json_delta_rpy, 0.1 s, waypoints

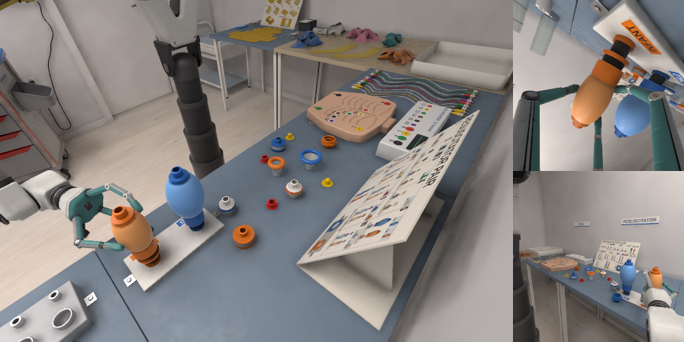R 437 -453 128, 94 34 -3, -34 94 2, 72, tips 0 -48 199, 35 17 199, -35 19 199. Base. Camera 844 -484 540, -54 52 -67, 73 68 -6

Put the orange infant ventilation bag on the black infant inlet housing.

{"arm": {"position": {"x": 0.6, "y": -0.2, "z": -6.6}, "rotation": {"roll": 0.0, "pitch": -0.5, "yaw": 0.0}, "grip": 0.32, "thumb": {"thumb_x": 0.0, "thumb_y": 20.2, "thumb_z": -2.4}, "index": {"index_x": -9.7, "index_y": -13.3, "index_z": -3.0}, "middle": {"middle_x": 11.1, "middle_y": -15.0, "middle_z": -3.0}}, "base": {"forward": 0.1, "left": 0.0, "turn_left": 0.0}}
